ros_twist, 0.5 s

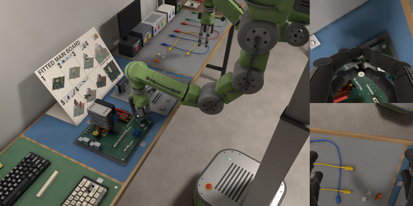R 478 -237 160, 0 0 -100, -34 94 0, 126, tips 18 -74 147, 18 74 147, -18 74 147, -18 -74 147. L 453 338 36, 1 -3 -100, -95 31 -2, 0, tips 18 7 146, 18 -6 146, -18 -12 146, -18 12 147. Base. Camera -148 957 930, 46 -56 -69, -78 -63 -2

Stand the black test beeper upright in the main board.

right_twist: {linear: {x: 0.000, y: 0.000, z: 0.000}, angular: {x: 0.00, y: 0.00, z: 0.00}}
right_gripper: {position: 0.126}
right_thumb: {thumb_x: 0.000, thumb_y: 0.000, thumb_z: 0.000}
right_index: {index_x: 0.000, index_y: 0.000, index_z: 0.000}
right_middle: {middle_x: 0.000, middle_y: 0.000, middle_z: 0.000}
right_ring: {ring_x: 0.000, ring_y: 0.000, ring_z: 0.000}
left_twist: {linear: {x: 0.000, y: 0.000, z: 0.000}, angular: {x: 0.00, y: 0.00, z: 0.00}}
left_gripper: {position: 0.018}
left_thumb: {thumb_x: 0.000, thumb_y: 0.026, thumb_z: 0.002}
left_index: {index_x: 0.000, index_y: -0.031, index_z: 0.003}
left_middle: {middle_x: 0.000, middle_y: -0.023, middle_z: 0.004}
left_ring: {ring_x: 0.000, ring_y: 0.023, ring_z: 0.004}
cmd_vel: {linear: {x: 0.000, y: 0.000}, angular: {z: 0.000}}
